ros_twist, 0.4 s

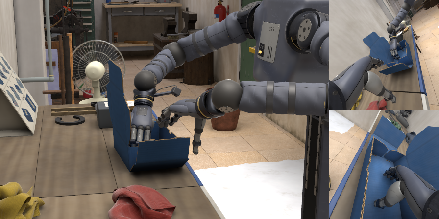R 493 -39 837, 1 1 -100, 34 94 1, 80, tips 15 0 125, 21 94 125, 3 96 125, -12 95 121, -27 94 107. L 458 259 967, 18 -37 -91, -36 84 -41, 96, tips 15 12 123, 21 -106 124, 4 -105 126, -12 -104 122, -28 -101 104. Base. Camera 818 1547 1372, -23 -94 -24, -97 24 0

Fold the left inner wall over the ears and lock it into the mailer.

right_twist: {linear: {x: -0.001, y: 0.001, z: 0.026}, angular: {x: 0.00, y: 0.00, z: 0.00}}
right_gripper: {position: 0.062}
right_thumb: {thumb_x: 0.000, thumb_y: 0.000, thumb_z: 0.000}
right_index: {index_x: 0.000, index_y: 0.000, index_z: 0.000}
right_middle: {middle_x: 0.001, middle_y: -0.003, middle_z: -0.001}
right_ring: {ring_x: 0.000, ring_y: 0.000, ring_z: 0.000}
right_little: {little_x: 0.000, little_y: 0.000, little_z: 0.000}
left_twist: {linear: {x: 0.006, y: 0.008, z: -0.033}, angular: {x: -0.03, y: -0.02, z: 0.08}}
left_gripper: {position: 0.073}
left_thumb: {thumb_x: 0.000, thumb_y: -0.044, thumb_z: 0.003}
left_index: {index_x: 0.002, index_y: 0.037, index_z: 0.003}
left_middle: {middle_x: 0.000, middle_y: 0.039, middle_z: 0.000}
left_ring: {ring_x: 0.001, ring_y: 0.038, ring_z: 0.001}
left_little: {little_x: 0.000, little_y: 0.031, little_z: 0.014}
cmd_vel: {linear: {x: 0.000, y: 0.000}, angular: {z: 0.000}}
